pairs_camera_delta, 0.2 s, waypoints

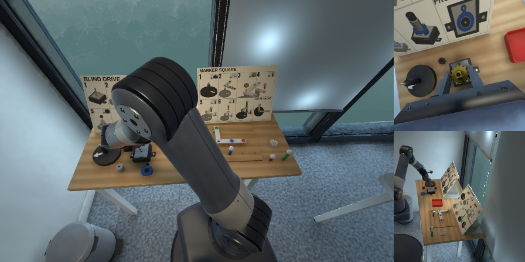R -265 49 726, -4 15 99, 100 -5 5, 41. Head -14 52. Camera 719, 0 -61 -79

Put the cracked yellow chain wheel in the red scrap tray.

position x=+19 y=-13 z=-9 rotation rx=+0.0 ry=+0.3 rz=+1.1 grip=-10
